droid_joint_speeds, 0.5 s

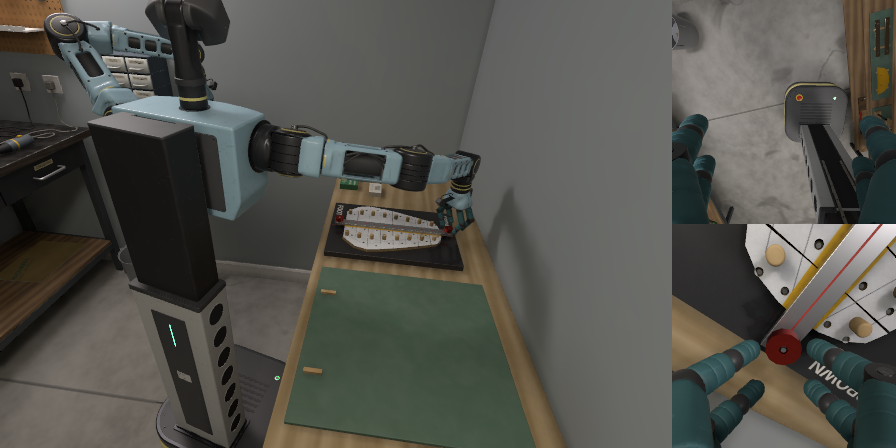R joints 73 74 -86 56 -88 73 110, 455 -628 62, 6 -5 -100, 62 78 0, 35, tips 18 -26 131, 19 25 131, -19 24 131, -19 -24 130. L joints -10 128 32 128 -50 80 -41, 342 227 293, 0 0 -100, 0 -100 0, 112, tips 19 66 131, 19 -66 131, -19 -66 131, -19 66 131. Torso joints 746. Base. Camera -622 -590 678, 80 27 -54, 35 -93 5

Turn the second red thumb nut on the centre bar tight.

[-0.08, 0.00, 0.12, 0.01, 0.12, 0.08, -2.21, 0.69, 0.000, 0.000, 0.000, 0.000, 0.000, 0.000, 0.000, 0.000, 0.000, 0.000, 0.000, 0.000, 0.00, 0.00, 0.00, 0.00, 0.00, 0.00, 0.00, 0.00, 0.000, 0.000, 0.000, 0.000, 0.000, 0.000, 0.000, 0.000, 0.000, 0.000, 0.000, 0.000, 0.000, 0.000, 0.000, 0.000]
